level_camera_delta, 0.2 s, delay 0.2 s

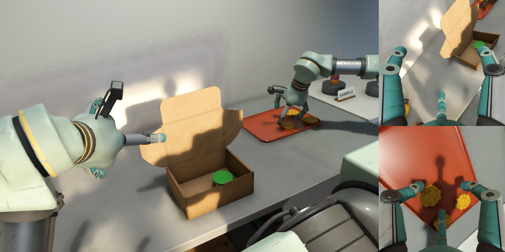R 323 507 938, -16 92 37, 62 -20 76, 81, tips 0 -48 147, 42 24 147, -42 24 147. L -164 260 446, 9 50 86, 99 2 -12, 142, tips 0 82 147, 71 -41 147, -71 -41 147. Base. Camera 554, -5 48 87, 99 10 0

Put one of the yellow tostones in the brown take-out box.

R499523498500500500494t500504500i496498500m504498500 L500500500500500500500 B500500500
